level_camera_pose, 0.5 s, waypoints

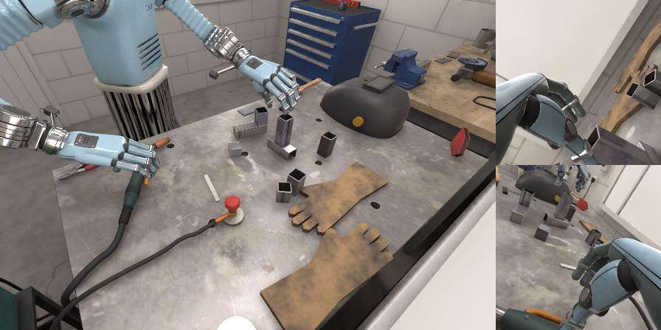R -289 445 464, 5 98 21, 100 -7 7, 78, tips 16 42 128, 25 136 127, 7 137 127, -12 136 122, -28 139 106. L 95 363 648, 45 89 -3, -53 29 80, 70, tips 16 -46 128, 24 -132 128, 7 -132 127, -11 -134 122, -28 -136 106. Camera 534, 1 68 73, 100 -2 0
R428611366505598521600493507078t500500500i500500500m500500500r500500500l500500500 L524591412545589497447529580070t500500500i500500500m500500500r500500500l500500500

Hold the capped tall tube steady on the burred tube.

R423615366503598522600495508078i500501500
